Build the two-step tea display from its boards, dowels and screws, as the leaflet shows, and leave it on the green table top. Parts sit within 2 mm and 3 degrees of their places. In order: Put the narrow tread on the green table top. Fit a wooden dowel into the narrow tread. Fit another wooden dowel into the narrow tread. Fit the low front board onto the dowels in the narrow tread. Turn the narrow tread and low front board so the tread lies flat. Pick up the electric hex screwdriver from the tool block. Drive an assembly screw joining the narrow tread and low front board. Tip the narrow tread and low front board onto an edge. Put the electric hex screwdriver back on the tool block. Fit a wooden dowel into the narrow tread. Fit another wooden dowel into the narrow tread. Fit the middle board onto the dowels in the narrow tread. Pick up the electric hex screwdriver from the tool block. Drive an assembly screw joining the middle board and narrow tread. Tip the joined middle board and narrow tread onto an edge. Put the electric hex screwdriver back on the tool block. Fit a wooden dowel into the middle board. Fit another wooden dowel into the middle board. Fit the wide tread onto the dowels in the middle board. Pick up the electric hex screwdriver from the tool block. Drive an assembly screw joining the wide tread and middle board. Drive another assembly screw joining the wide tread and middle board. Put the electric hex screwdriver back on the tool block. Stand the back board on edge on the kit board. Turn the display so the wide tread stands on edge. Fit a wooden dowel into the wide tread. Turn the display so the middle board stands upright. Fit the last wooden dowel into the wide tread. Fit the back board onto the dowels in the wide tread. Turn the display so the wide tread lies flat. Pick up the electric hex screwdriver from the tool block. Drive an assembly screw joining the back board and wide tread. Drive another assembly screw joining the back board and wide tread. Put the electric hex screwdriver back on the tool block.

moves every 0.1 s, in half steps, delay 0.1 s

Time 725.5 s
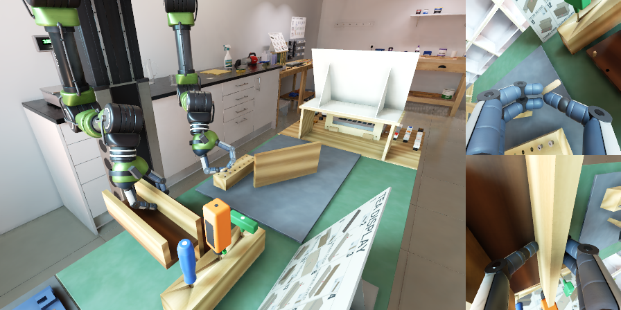C527 R446604384543590510558464573012t500485645i512514647m488514647e372564451 L496597412566562457425560472000t500509629i512491631m488493630e450565524

L505478483500536476500
L501480482502536476500
L499480482502538474500
L497480481502538474500
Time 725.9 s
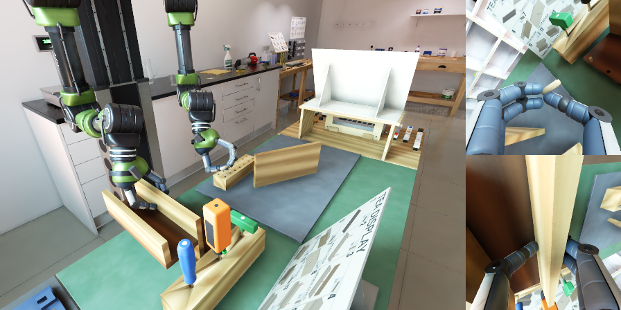C527 R446604384543590510558464573012t500485645i512514647m488514647e372564451 L497593409563553444430570487000t500509629i512491631m488493630e450565524

L495482483502536474500
L492482485502536474500
L490482486502536474500
L488484486502536474500
